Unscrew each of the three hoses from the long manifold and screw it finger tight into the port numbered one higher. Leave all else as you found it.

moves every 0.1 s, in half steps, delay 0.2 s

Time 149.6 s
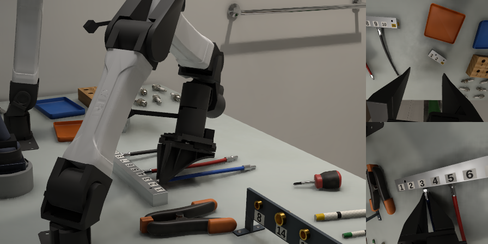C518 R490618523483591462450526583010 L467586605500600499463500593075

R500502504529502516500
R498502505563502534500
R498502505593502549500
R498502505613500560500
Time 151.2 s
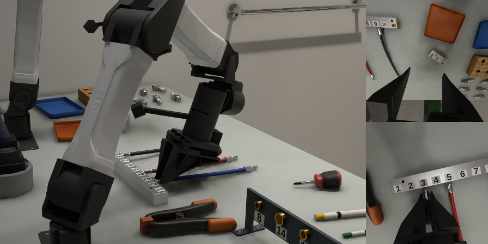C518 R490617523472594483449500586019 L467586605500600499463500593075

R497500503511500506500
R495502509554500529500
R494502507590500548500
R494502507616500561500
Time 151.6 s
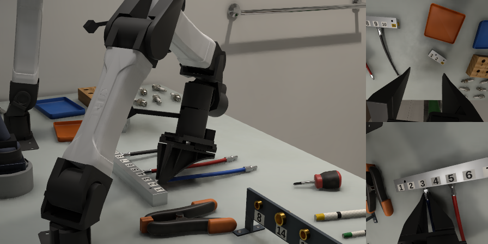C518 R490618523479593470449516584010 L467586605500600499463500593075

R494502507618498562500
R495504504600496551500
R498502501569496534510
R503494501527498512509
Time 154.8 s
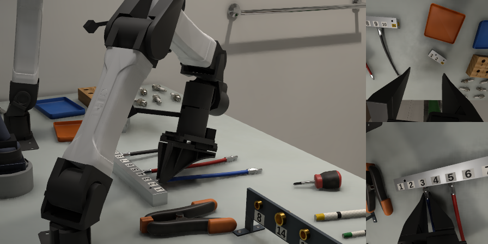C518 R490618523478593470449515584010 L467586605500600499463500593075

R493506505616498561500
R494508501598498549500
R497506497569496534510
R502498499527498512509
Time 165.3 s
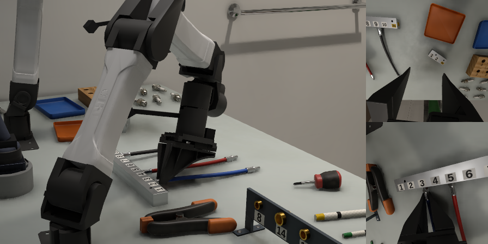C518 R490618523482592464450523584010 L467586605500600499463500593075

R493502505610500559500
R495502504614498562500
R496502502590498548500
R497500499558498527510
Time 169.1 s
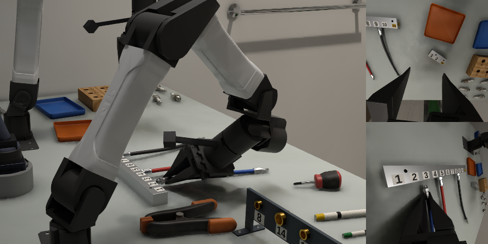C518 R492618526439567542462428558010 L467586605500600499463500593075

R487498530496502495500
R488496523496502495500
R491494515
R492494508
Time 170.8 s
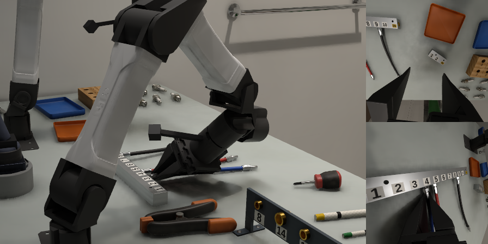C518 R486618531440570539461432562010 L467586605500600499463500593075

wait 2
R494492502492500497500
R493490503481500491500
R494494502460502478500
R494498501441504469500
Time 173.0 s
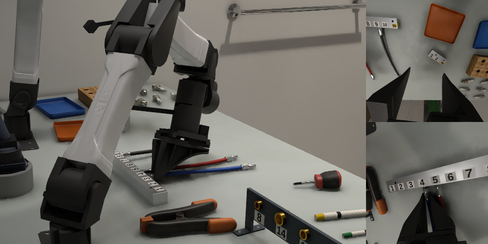C518 R487618530481592465450522584020 L467586605500600499463500593075

R495486509593498549500
R497492508616500561500
R499496507618498562500
R498500505597496548500
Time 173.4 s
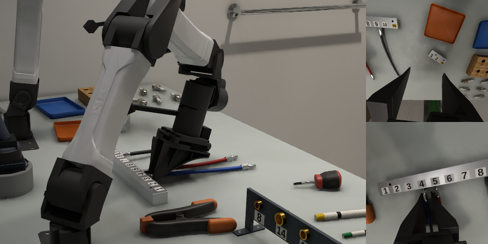C518 R486618530467594489448492585019 L467586605500600499463500593075

R497500503567498530487
R498500501538500516500
hold
R497500499
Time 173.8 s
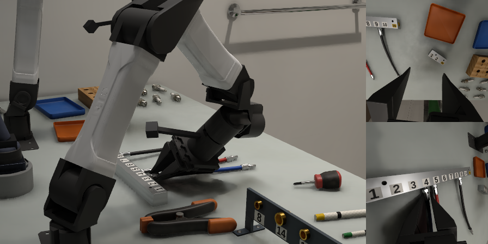C518 R486619531441571538459433562010 L467586605500600499463500593075

hold
hold
R497496503493500499500
R496492506478500490500
R497500503443502470500
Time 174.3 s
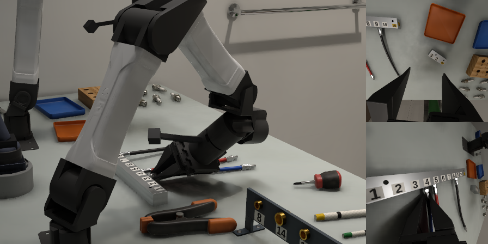C518 R486619531440568542461429558010 L467586605500600499463500593075

R496506500412504453500
R495506498391504438500
R495504498385504436500
R496502500409504450500
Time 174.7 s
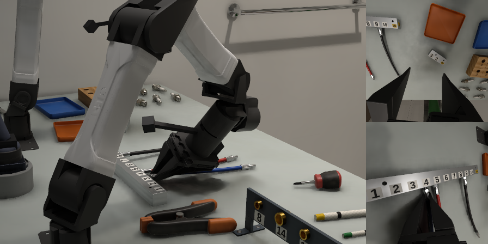C518 R486619531449583522453452574010 L467586605500600499463500593075

R494502502440504467510
R492494508479504487509
R494486511511502506500
R497488512551500528500
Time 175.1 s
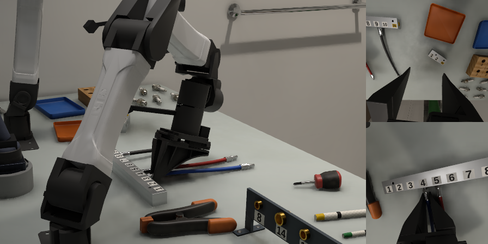C518 R486618529479593471448514585020 L467586605500600499463500593075

R503490512588500547500
R503492512615500559500
R505496511619498560500
R501502508599498547500
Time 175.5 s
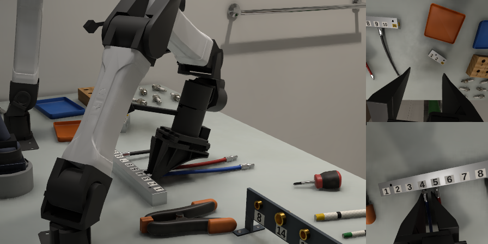C518 R485618530466594489448491585019 L467586605500600499463500593075

R500504504569498529487
R501494502528500510500
R501490502492502492500
R497496499450504474500
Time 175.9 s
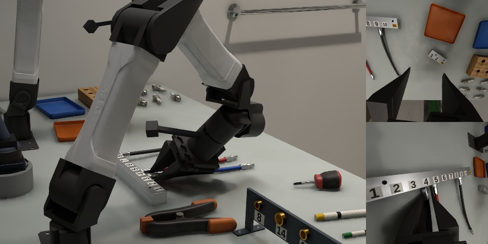C518 R486619531441571537459433563019 L467586605500600499463500593075

R497502497415504454500
R495502498391504440500
R493500499388504437500
R492500501407504451500
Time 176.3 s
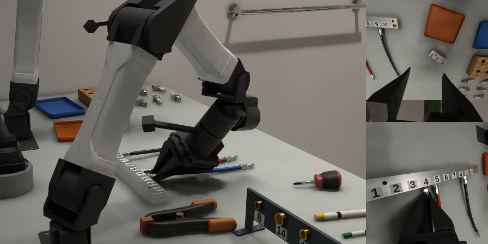C518 R486619531450584521453453575010 L467586605500600499463500593075

R493500503438504468510
R492494506477504488509
R492488508511502506500
R495490509551500528500
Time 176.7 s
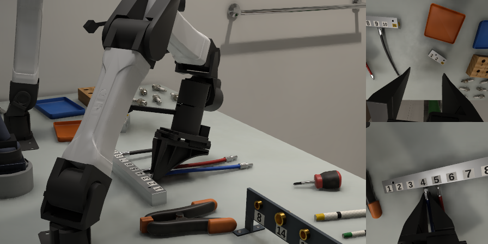C518 R486618530479593471448514584019 L467586605500600499463500593075

R499492507588500547500
R499496507613500560500
R501500506618496562500
R499502503598496549500
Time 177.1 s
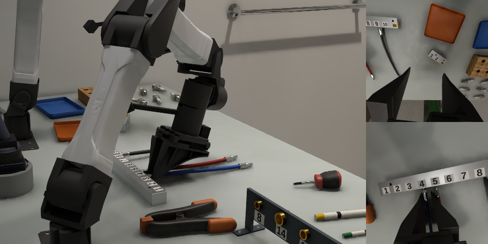C518 R486618530467594490448491585019 L467586605500600499463500593075

R499500498565498531487
R502492499526500510500
R500488500491502493500
R499496498450502474500
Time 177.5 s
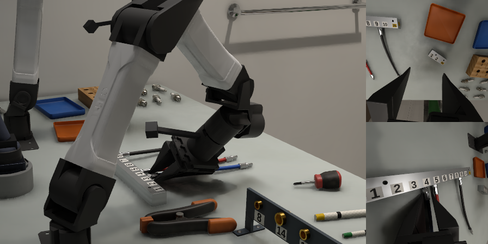C518 R486619531441571538459433562011 L467586605500600499463500593075

R498502496414504452500
R498500496391504440500
R497498497385504436500
R496500500406504449500
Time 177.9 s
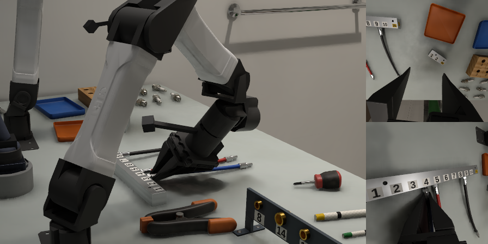C518 R486619531449583522453452574010 L467586605500600499463500593075

R495498504437504466510
R496494506477504488509
R495488509511502506500
R495492509551500528500
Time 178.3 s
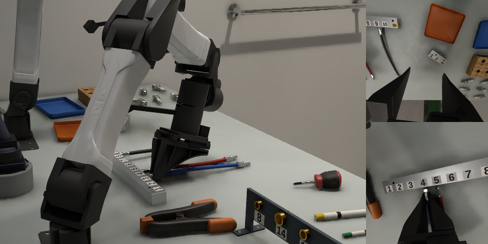C518 R486618529479593471448514584019 L467586605500600499463500593075

R499494507590500546500
R501496506615500559500
R501500506619498560500
R498504505597496548500
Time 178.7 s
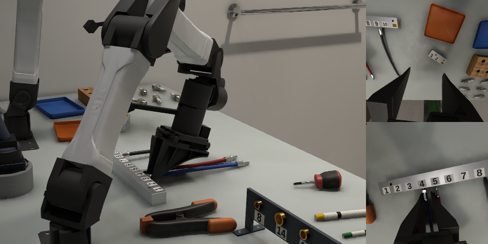C518 R485618530467594490449491585019 L467586605500600499463500593075

R496504502565496531487
R501492502526500510500
R501490502489502496500
R498498501448504476500
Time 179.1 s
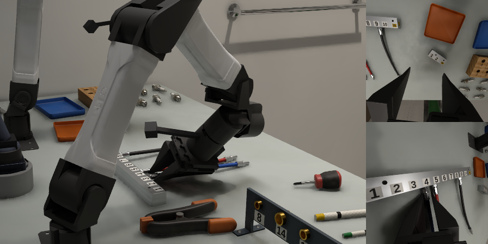C518 R486619531441571538459433562019 L467586605500600499463500593075

R497504497413504455500
R497504497391504440500
R497502499388504437500
R496502502409504450500
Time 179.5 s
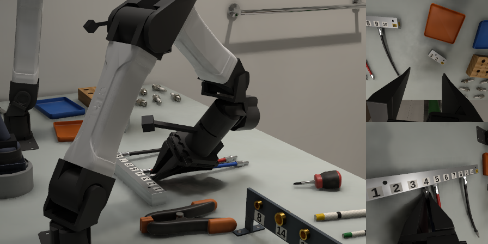C518 R486619531450584521453453575010 L467586605500600499463500593075

R495500504440504467510
R494496507477504488509
R495490509511502506500
R496494511551500528500
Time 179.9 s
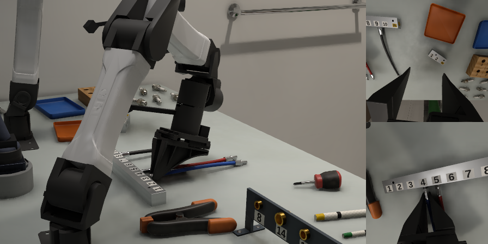C518 R486618530479593471448514584020 L467586605500600499463500593075

R499496509590500546500
R500498511615500559500
R500500511619498560500
R500502504596496546500
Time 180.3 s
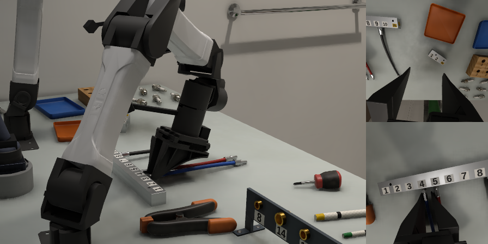C518 R485618530466594490449491585019 L467586605500600499463500593075

R499502498565498531487
R501502497537498515500
R501502497
hold
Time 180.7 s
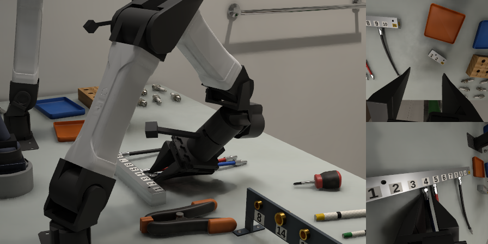C518 R485619531441571538460433562017 L467586605500600499463500593075

hold
hold
R498496501492500497500
R501492502476500489500
R503500501442502471500
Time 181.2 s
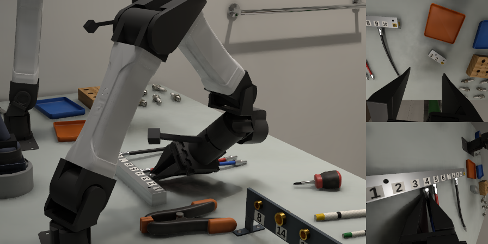C518 R486619531439568542461429558010 L467586605500600499463500593075

R502504499411502451500
R501504497393504439500
R499502498390504436500
R500502500409506450500
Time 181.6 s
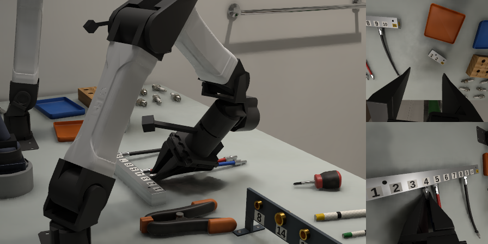C518 R486619531449584520453453575010 L467586605500600499463500593075

R499500503439504465510
R497494508478504485509
R495486509512504503500
R496488511551500528500
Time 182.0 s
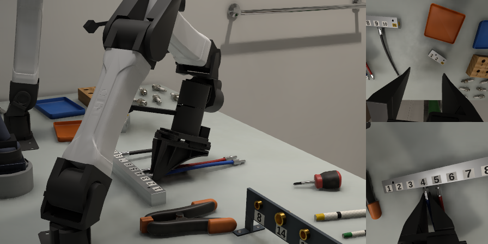C518 R486618529478593471448514584010 L467586605500600499463500593075

R499490507590500546500
R499494507613500560500
R498498505617498559500
R494504502596496546500
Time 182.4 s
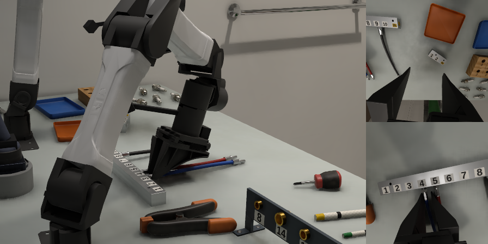C518 R486618530466594490449490585019 L467586605500600499463500593075

R495504498565496531487
R502492499526500510500
R503488501491500493500
R500496500450502474500
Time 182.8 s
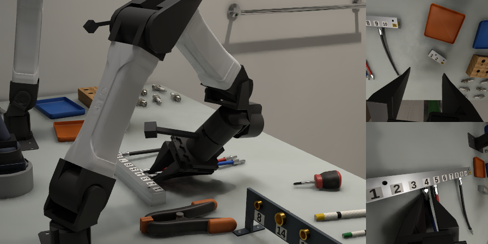C518 R485619531441571538459433562015 L467586605500600499463500593075

R499502498415504454500
R499502498391504438500
R500500500387504435500
R499500503406506449500
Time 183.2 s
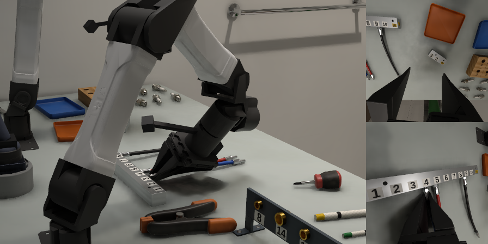C518 R485619530449583521453452574010 L467586605500600499463500593075

R498500505439506465510
R497494508478504485509
R498488512513504505500
R498490512551500528500
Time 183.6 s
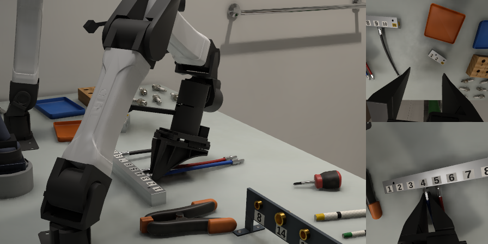C518 R486618529478593470448515584012 L467586605500600499463500593075

R502492510590500546500
R501496508615500559500
R501498506619498560500
R496502502598496545500
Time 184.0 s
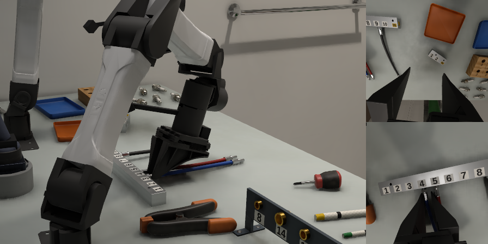C518 R485618530466594489449491585019 L467586605500600499463500593075

R494502501565496529487
R500492500526500510500
R501488502491500493500
R500494500450502474500
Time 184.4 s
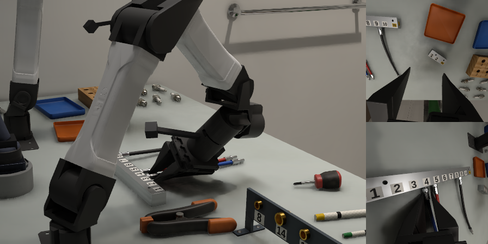C518 R485619531441571538460433562010 L467586605500600499463500593075

R499500498415504454500
R499500498391504440500
R497498499388504437500
R496498502409506450500
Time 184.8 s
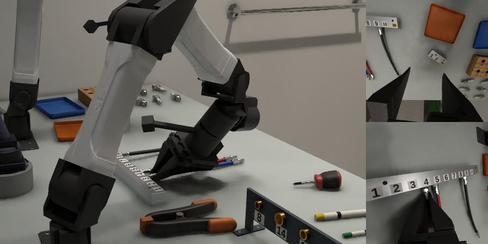C518 R485619530449584521453453575010 L467586605500600499463500593075

R495498504439506465510
R492492508478504485509
R493490509511502506500
R495492509551500528500
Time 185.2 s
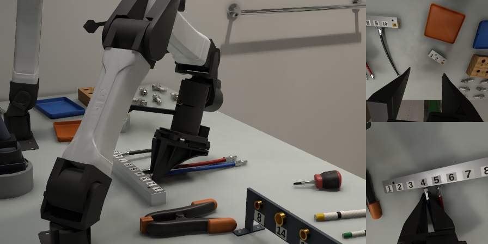C518 R486618529478593471449514585020 L467586605500600499463500593075

R497494508588500547500
R499496509615500559500
R499500507619496560500
R500504504596496546500
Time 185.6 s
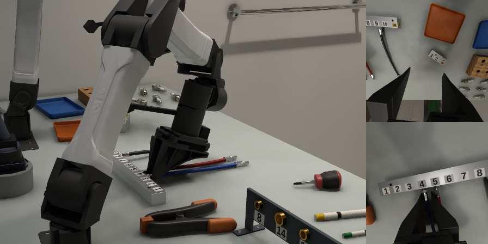C518 R485618530467594490449491585019 L467586605500600499463500593075

R500502500565498531487
R503494503526500510500
R502490504491502495500
R501498502450504474500
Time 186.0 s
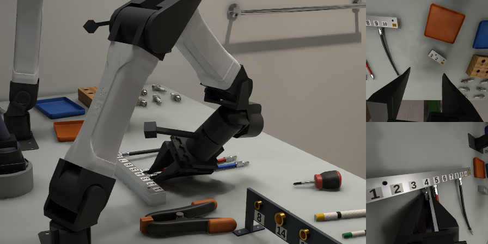C518 R485619531441572538459433562011 L467586605500600499463500593075

R500504500413504455500
R502504499391504440500
R500500500388504437500
R499500503410506447500
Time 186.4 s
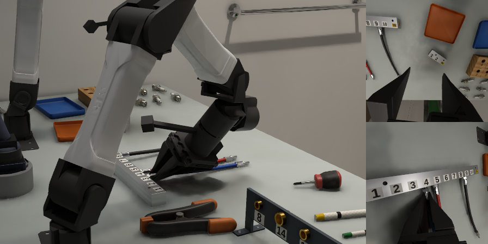C518 R485619530450584521453453575010 L467586605500600499463500593075

R498498505441504464510
R496494511478504485509
R495490513513504505500
R494492516554502529500
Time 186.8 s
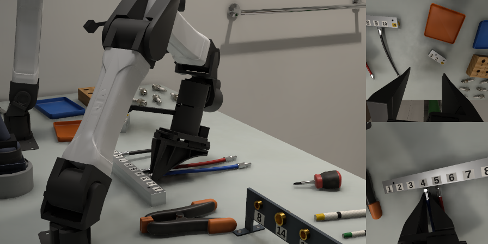C518 R486618529479593470448515584010 L467586605500600499463500593075

R496492515590502548500
R495494513616500561500
R496496511619498560500
R495502504597496548500
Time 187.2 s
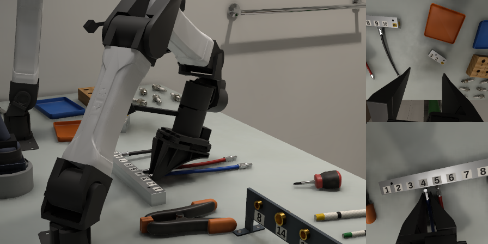C518 R486618530467594489448491585019 L467586605500600499463500593075

R495504498566498532487
R498502496538500516500
hold
hold
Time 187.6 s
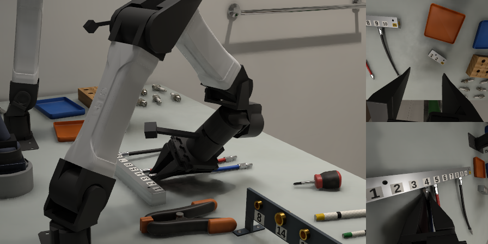C518 R485619531441571538459433562010 L467586605500600499463500593075

hold
hold
R498498501490500498500
R499494503474500490500
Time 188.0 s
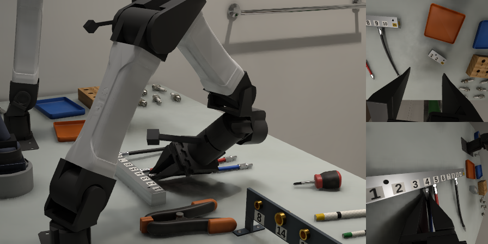C518 R486619531439567543461428557010 L467586605500600499463500593075

R501502502440502471500
R500508500410502452500
R500508500391504438500
R499506498388504437500
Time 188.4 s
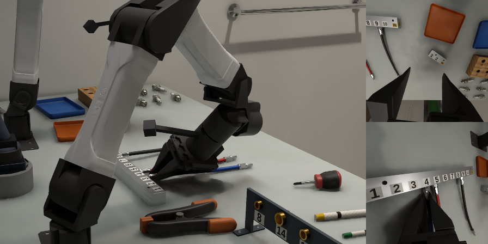C518 R485619531446579527456445571010 L467586605500600499463500593075

R498504501411506449500
R497504503439504465510
R496496506478504485509
R497488508511502504500
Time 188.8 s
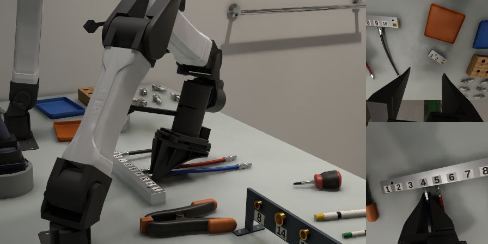C518 R486619529476594474448510585014 L467586605500600499463500593075

R496488506551500528500
R500490504588500547500
R500492504615500559500
R500496504619498558500
